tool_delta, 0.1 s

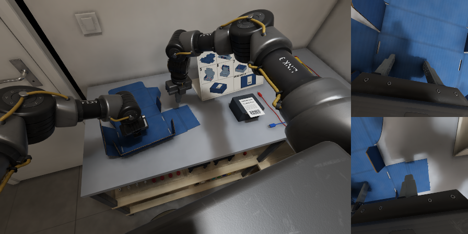R 13 578 544, -1 100 0, 91 1 41, 0. L -192 652 414, -18 90 40, 91 0 42, 74. Base. Camera 669, 0 80 60, 100 0 0

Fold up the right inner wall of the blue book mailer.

R470558524496499500500 L495498511500498500501 B500500500
